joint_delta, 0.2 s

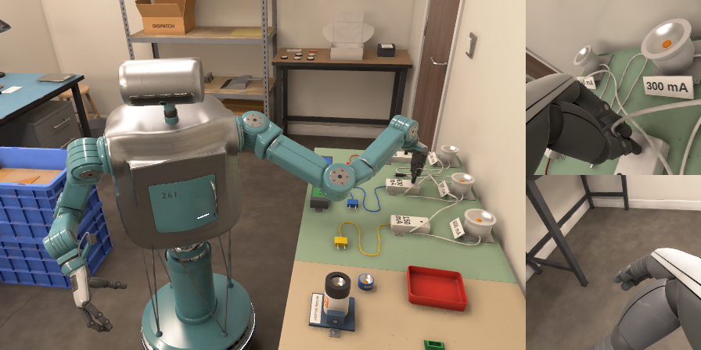R joints -23 19 21 144 47 -66 50, 357 -241 747, 15 72 -68, 87 -43 -26, 96, tips 15 -12 123, 21 106 124, 4 106 125. L joints 76 32 77 86 -65 -77 4, 233 779 871, 0 0 -100, 41 -91 0, 0, tips 15 -38 125, 25 -52 126, 7 -54 127. Torso joints 175. Base. Camera 1236 -106 1591, -82 27 -50, 33 94 -3

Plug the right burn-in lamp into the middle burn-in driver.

L500499501501500500500499t500490497i498507498m499506497 B500500500
